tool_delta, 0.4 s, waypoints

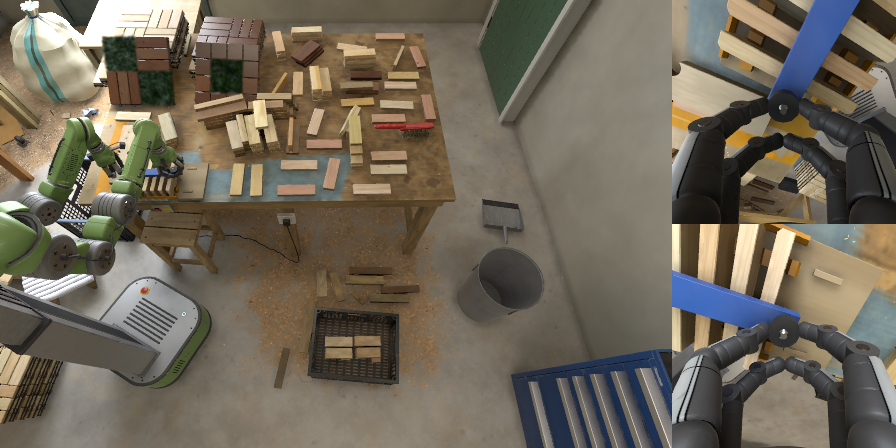R -646 1239 859, 0 100 0, 93 0 37, 23, tips 18 -19 147, 18 20 146, -18 7 142, -18 -6 142. L -874 1240 861, 0 100 0, 45 0 -89, 23, tips 19 18 146, 18 -20 146, -18 -6 142, -18 6 142. Base. Camera 2091, 1 89 45, 100 -2 0

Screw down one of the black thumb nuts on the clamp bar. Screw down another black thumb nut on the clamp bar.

R501495500500500537484t500529485i500462479m500476485r500524485 L501495500500500536484t500473486i500539478m500523485r500477485
